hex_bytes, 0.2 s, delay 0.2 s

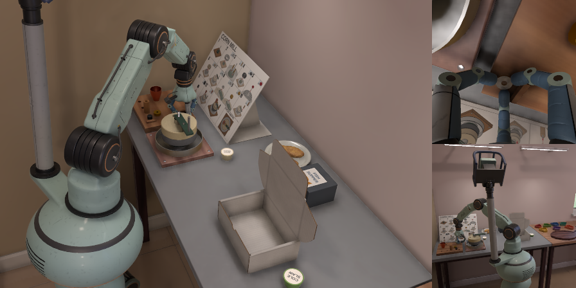R -89 1058 1584, 1 100 1, -32 0 95, 24, tips 0 -20 132, 17 10 132, -17 10 133. Base. Camera 1082, 2 60 80, 100 -3 0

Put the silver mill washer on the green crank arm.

800800800800800800F7D8007E97F581480F7F47F180E7F5800800800
